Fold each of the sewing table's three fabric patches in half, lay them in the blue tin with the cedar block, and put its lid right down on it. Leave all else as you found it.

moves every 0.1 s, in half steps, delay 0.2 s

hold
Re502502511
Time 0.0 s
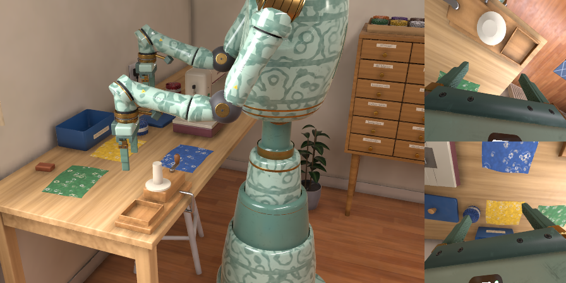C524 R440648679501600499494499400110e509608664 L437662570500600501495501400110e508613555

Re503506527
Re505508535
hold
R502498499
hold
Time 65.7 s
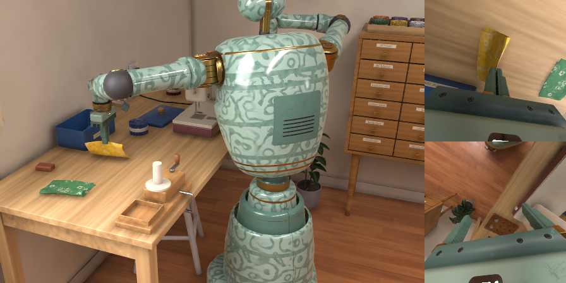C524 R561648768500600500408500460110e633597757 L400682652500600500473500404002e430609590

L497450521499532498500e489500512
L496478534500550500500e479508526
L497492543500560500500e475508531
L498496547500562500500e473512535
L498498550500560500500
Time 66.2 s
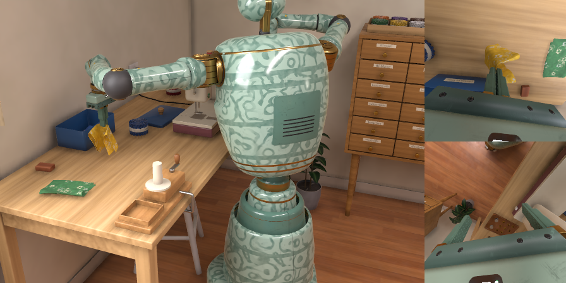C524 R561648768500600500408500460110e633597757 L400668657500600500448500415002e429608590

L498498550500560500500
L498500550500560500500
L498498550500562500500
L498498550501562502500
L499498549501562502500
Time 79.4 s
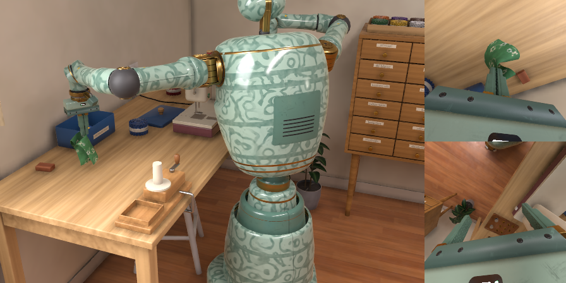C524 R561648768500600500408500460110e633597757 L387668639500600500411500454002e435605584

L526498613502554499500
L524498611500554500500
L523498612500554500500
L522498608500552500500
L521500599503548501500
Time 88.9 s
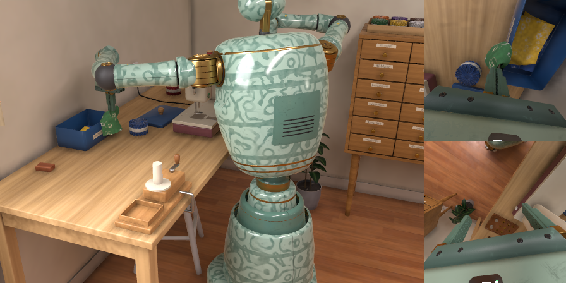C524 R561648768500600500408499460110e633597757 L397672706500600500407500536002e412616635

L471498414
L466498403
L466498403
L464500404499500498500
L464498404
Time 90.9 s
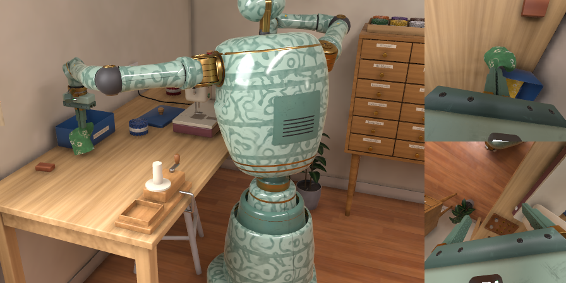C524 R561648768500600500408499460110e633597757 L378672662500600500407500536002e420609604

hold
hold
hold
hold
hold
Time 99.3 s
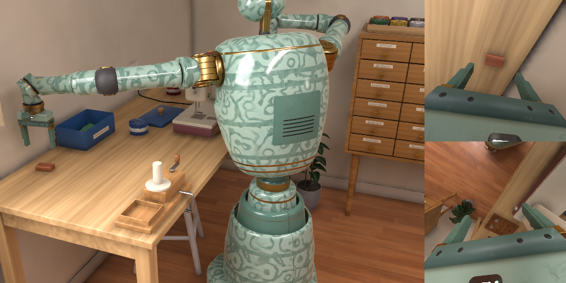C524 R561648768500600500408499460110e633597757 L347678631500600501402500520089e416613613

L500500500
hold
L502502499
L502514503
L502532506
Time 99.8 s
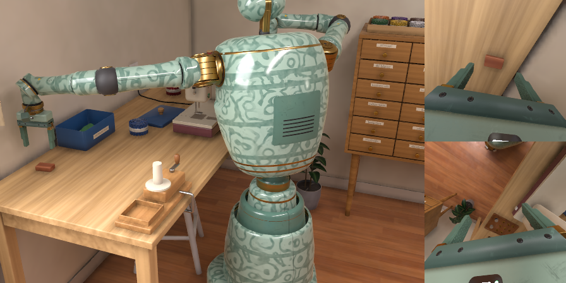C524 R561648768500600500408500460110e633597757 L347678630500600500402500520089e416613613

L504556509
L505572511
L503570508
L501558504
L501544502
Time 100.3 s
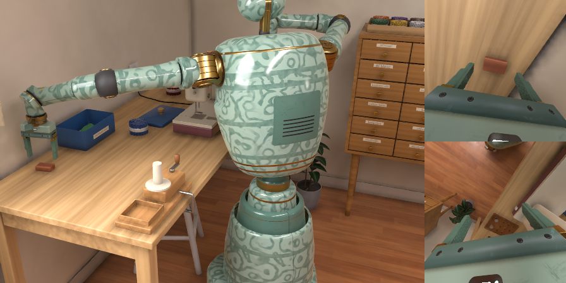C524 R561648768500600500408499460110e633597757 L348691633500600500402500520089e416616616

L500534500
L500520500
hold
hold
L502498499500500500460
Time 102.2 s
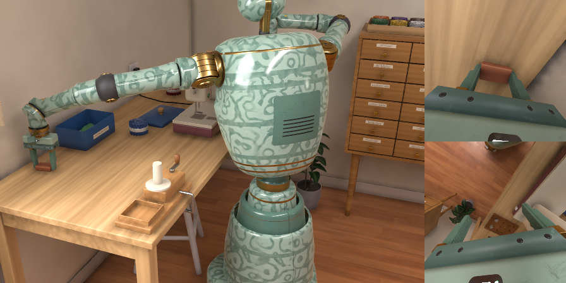C524 R561648768500600500408500460110e633597757 L348699633500600500402500520059e415620620

L519422553500504500500
L529436582500510500500
L536454606502512499500
L539466616502512499500
L540472620502510499500
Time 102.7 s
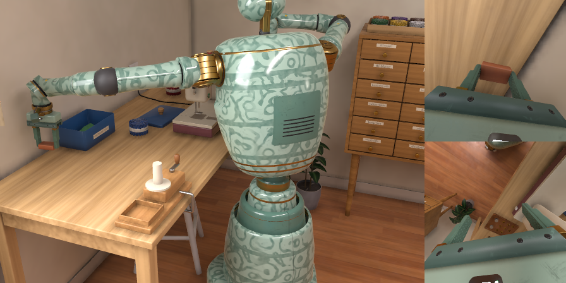C524 R561648768500600500408500460110e633597757 L353680646499600500403500524059e416613614

L539472618500510500500
L541476617500512500500
L539482616500512500500
L537496608500508500500
L533512596
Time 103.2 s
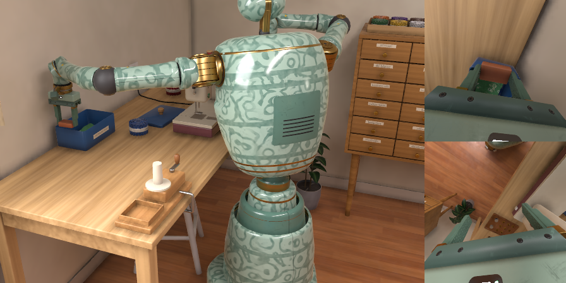C524 R561648768500600500408500460110e633597757 L362673675500600500406500533059e414616624

L529534579e498514557
L521550560e501518545
L512562535e503520529
L506570515
L501564502
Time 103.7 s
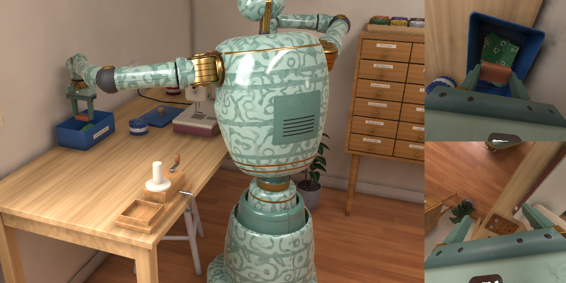C524 R561648768500600500408500460110e633597757 L371681699500600500407500536059e413621642

L501556497
L501544497
L502532499
L500516500
hold
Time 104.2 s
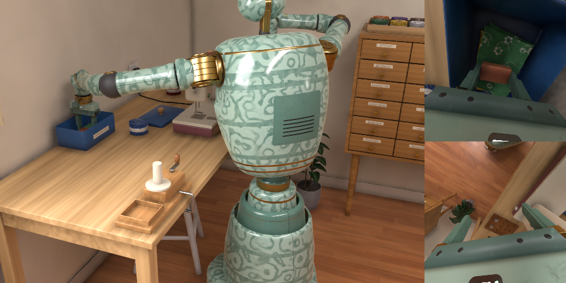C524 R561648768500600500408499460110e633597757 L371696700500600500407500536059e414627644

hold
hold
hold
L502498499500500500511
hold
hold
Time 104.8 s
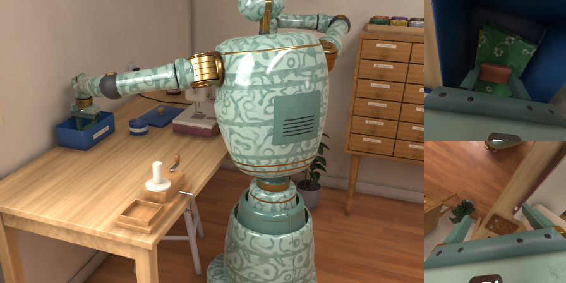C524 R561648768500600500408499460110e633597757 L371697701500600500407500536059e414627644

hold
L499496498
L499486498
L500472500
L500456500
L500444500
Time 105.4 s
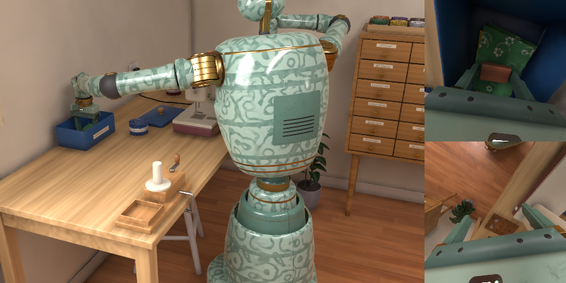C524 R561648768500600500408500460110e633597757 L371695700500600500407500536070e413626643

L498430501
L496418501500500500495
L491408494
L487408485500500500486
L482410473
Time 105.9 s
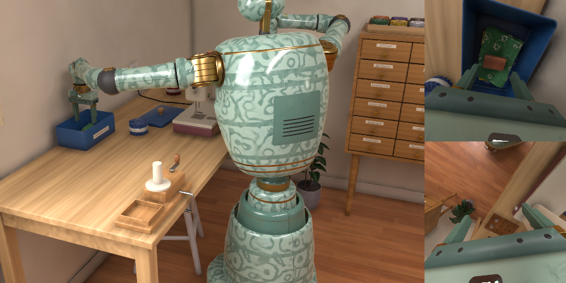C524 R561648768500600500408500460110e633597757 L370680701500600500407500536065e413621642

L479418466499500498495
L484440472
L490462482
L496482491500500500500
hold
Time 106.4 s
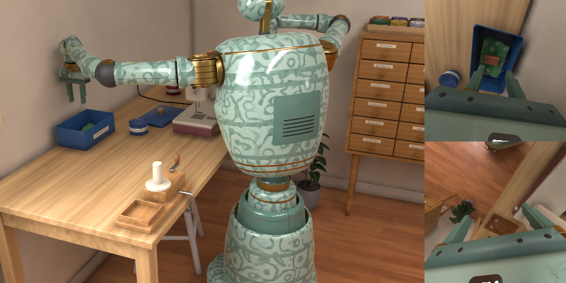C524 R561648768500600500408500460110e633597757 L366658694500600500407500536046e412614640

hold
hold
L511502509
L526506521
L548510540500502500500
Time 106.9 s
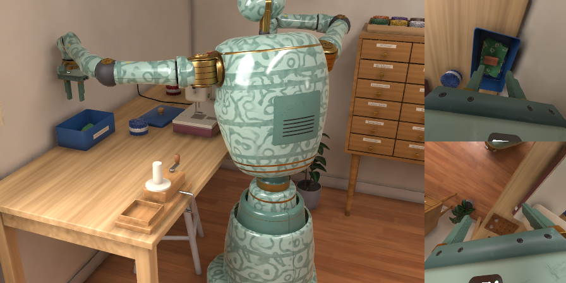C524 R561648768500600500408499460110e633597757 L365657693500600500407500536046e412614639

L566514559
L581518571500502500500e500502522
L588520576500504500500e502500528
L589520578
L590520579502504499500
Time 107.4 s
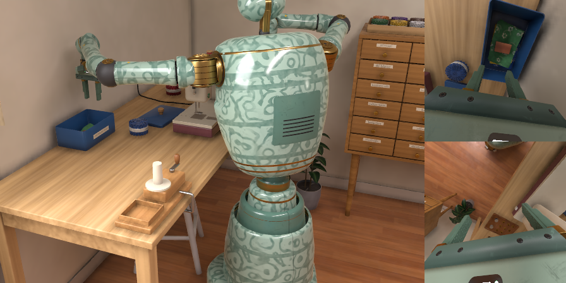C524 R561648768500600500408500460110e633597757 L381660707500600500407500538046e412615642

L590522577
L591522578
L589520578500504500500
L590518579
L589518578
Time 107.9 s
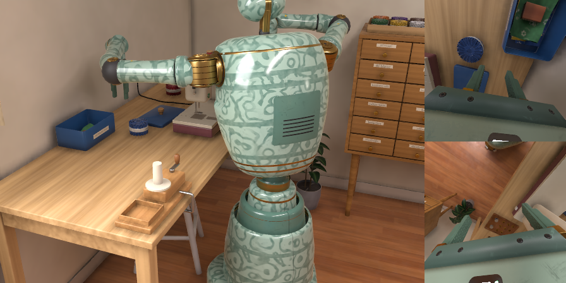C524 R561648768500600500408500460110e633597757 L405666728500600500408500540046e414617655

L589520575502502499500
L583518569502504499500
L575516565
L557512548
L535508530501502502500
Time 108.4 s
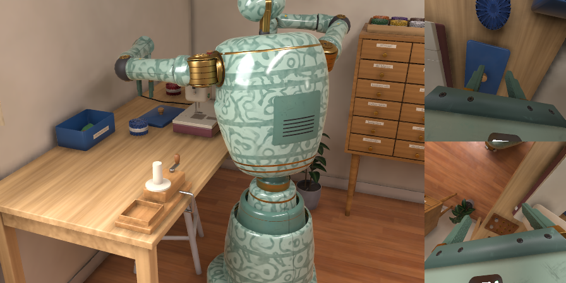C524 R561648768500600500408500460110e633597757 L429672748500600500410500543046e421620675

L515502512
hold
hold
hold
hold
L505510504
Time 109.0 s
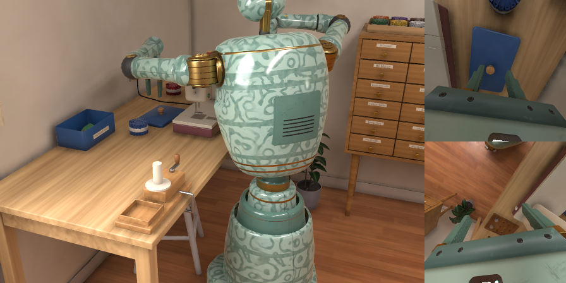C524 R561648768500600500408499460110e633597757 L435673754500600500410500544046e426621682

L511526512
L517548522
L523562528
L522564526500502500500
L516556520
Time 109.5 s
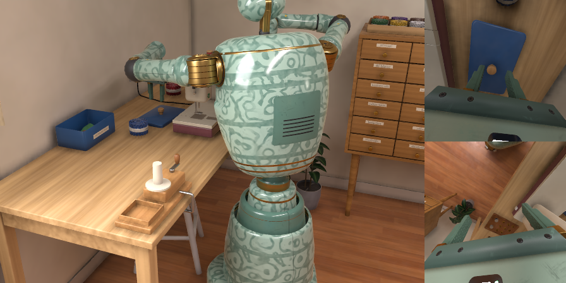C524 R561648768500600500408500460110e633597757 L438681757500600500410500544046e428624685

L509546510
L505540504
L501534502
L502528499
L501516497
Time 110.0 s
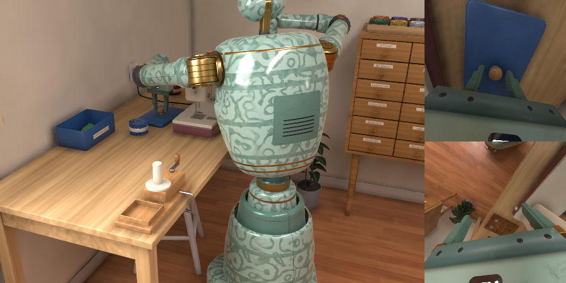C524 R561648768500600500408500460110e633597757 L441695761500600499410500544046e434631690

hold
hold
L500498500500500500460
L500498500500500500460
L500498500500500500460
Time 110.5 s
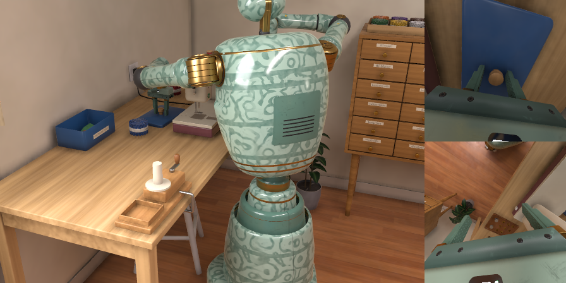C524 R561648768500600500408499460110e633597757 L441698761500600500410500544046e435633690

L499498498500500500490
L500498500500500500490
L500498500500500500490
L502498499
hold
hold
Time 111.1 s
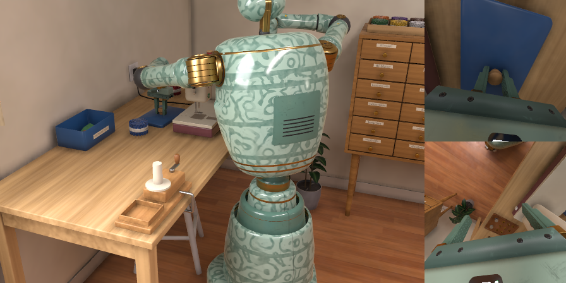C524 R561648768500600500408499460110e633597757 L441698761500600499410500544027e435633690

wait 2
L500486500
L499472498
L497456495
L491446490
L484430484
L475418478
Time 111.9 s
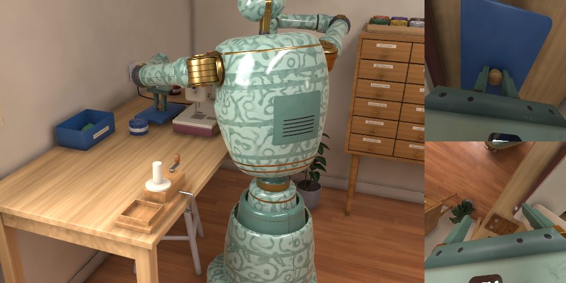C524 R561648768500600500408499460110e633597757 L440690760500600500410500544027e432630689

L468414471
L460422462
L446440449500498500500
L431456438503496501500
L421476430504496502500
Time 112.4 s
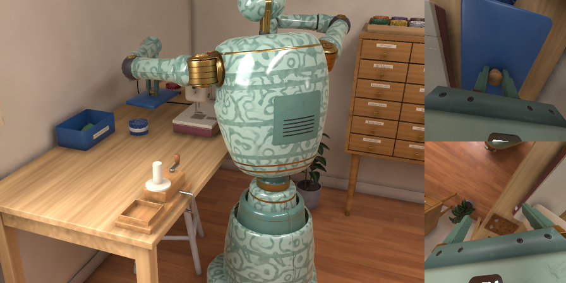C524 R561648768500600499408499460110e633597757 L432671753500600500410500544027e426621682

L418490425
L417500423501498502500
L417500423501498502500
L417500423502496503500
L418500425504496502500
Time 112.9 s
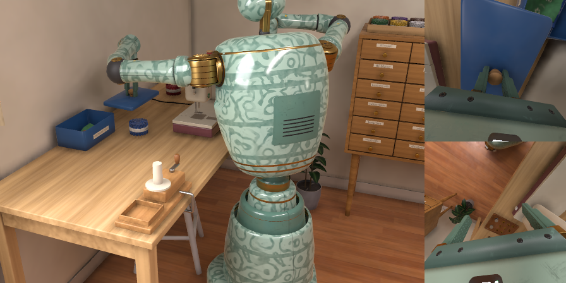C524 R561648768500600499408499460110e633597757 L411667734498600503409497542027e416619663

L417500423
L418500425502498503500
L418500425502496503500
L418498425504496502500
L422500427
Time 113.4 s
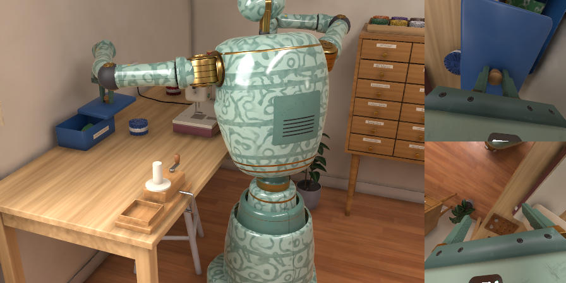C524 R561648768500600500408499460110e633597757 L388668714496600505408494539027e412618644

L429502434502498503500
L455512458
L478518481501498502500
L493514493
hold
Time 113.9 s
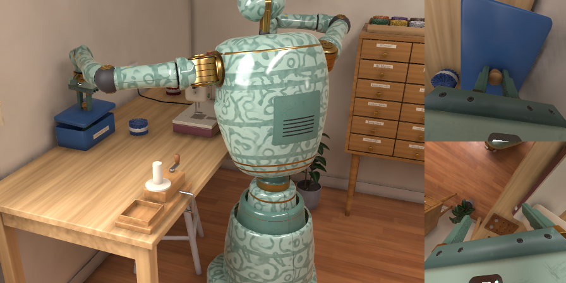C524 R561648768500600500408499460110e633597757 L371670699495600508408492538027e412618634

hold
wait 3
L503498501
hold
hold
L500498500
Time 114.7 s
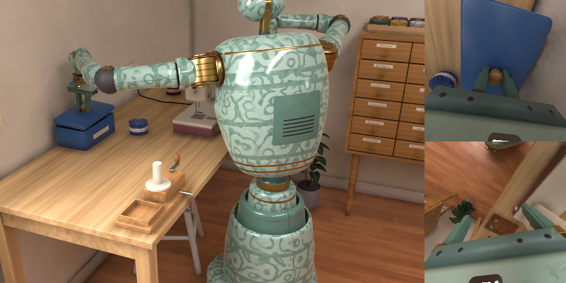C524 R561648768500600500408500460110e633597757 L371671699494600508407492537027e412618634

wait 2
L502506499
L503516501
L501520502
L500516500
L500510500
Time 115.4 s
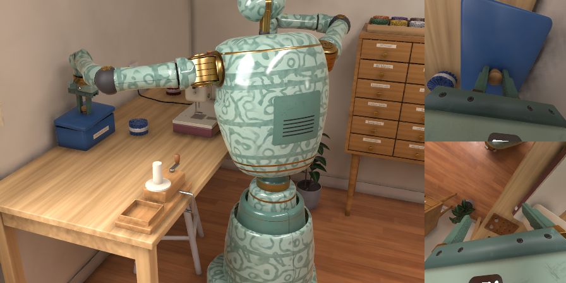C524 R561648768500600500408499460110e633597757 L371673699494600508407492537027e412619634

L501506502e499494503
L499502506
L497498507
L497500507
L497500507498500501500
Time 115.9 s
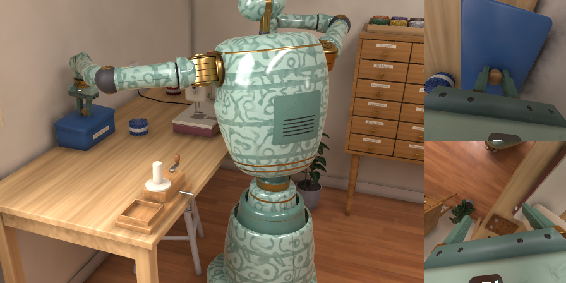C524 R561648768500600500408499460110e633597757 L371676700495600508407492537027e412618635

L499502506496500498500
L499506503494500494500
L499510503491500494500
L498510501491500494500
L500510500494500494500
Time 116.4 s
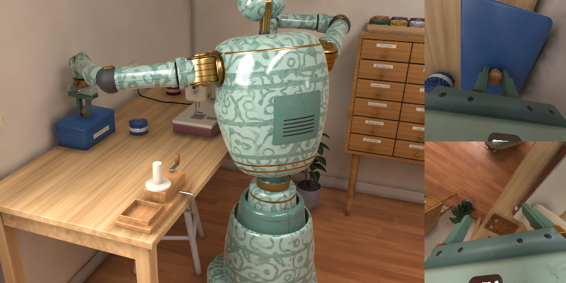C524 R561648768500600500408500460110e633597757 L370677702497600504407496537027e412619639

L501512497496500498500
L501514497
L499516498
L499516498
L501514497
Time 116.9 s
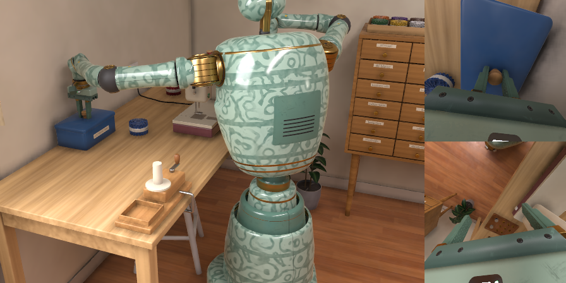C524 R561648768500600500408499460110e633597757 L370679702500600500407500537027e413621644

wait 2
L501518497
L501522497
L501526497
L501528497
hold
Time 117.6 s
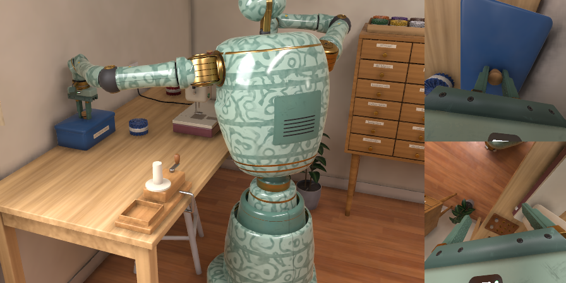C524 R562648768499600500408499460110e633597757 L370679702500600500407500537027e413621644

hold
L501522497
L501516497
L501508497
L501504497497500499521
L501502497
hold
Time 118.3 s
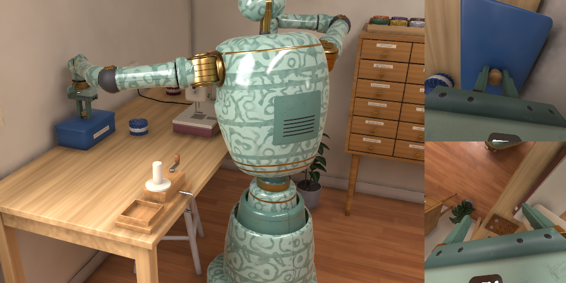C524 R561648768500600500408499460110e633597757 L370679702500600500407500537029e413621644

L502502499500500500500
L502500499
L502488499
L499470498
L501448497
L502432496500500500503
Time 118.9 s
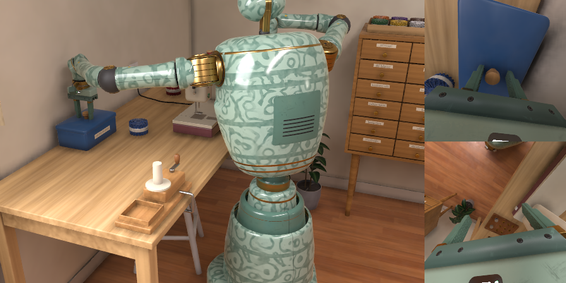C524 R561648768500600500408500460110e633597757 L370679702500600500407500537048e413621644

L508426487
L514428474500500500509
L523432455
L528440445499500498503
L525456454
